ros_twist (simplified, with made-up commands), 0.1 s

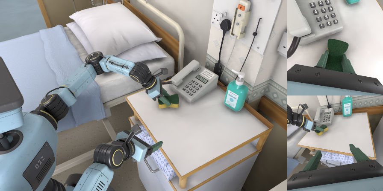R 460 189 106, 32 80 -51, 93 -37 0, 90. L 465 479 25, 58 15 -80, 28 -96 2, 40. Camera 643 -300 812, -26 68 -69, 95 30 -6

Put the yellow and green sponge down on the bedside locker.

right_twist: {linear: {x: 0.000, y: 0.000, z: 0.000}, angular: {x: 0.00, y: 0.00, z: 0.00}}
right_gripper: {position: 0.090}
left_twist: {linear: {x: 0.017, y: -0.034, z: 0.000}, angular: {x: 0.00, y: 0.00, z: 0.00}}
left_gripper: {position: 0.038}
